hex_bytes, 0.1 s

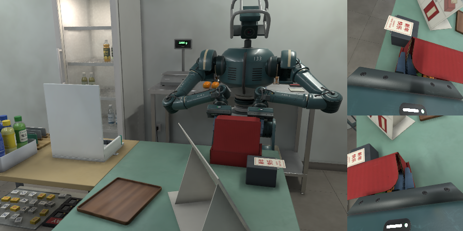R 189 417 1286, -24 68 -70, -94 1 33, 3. L 371 416 1232, -19 66 -72, -97 -2 23, 3. Base. Camera 559, 0 26 96, 100 1 0

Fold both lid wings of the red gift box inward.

76F8097FA81E9767F3F867747F27F27DE974814F87800800800
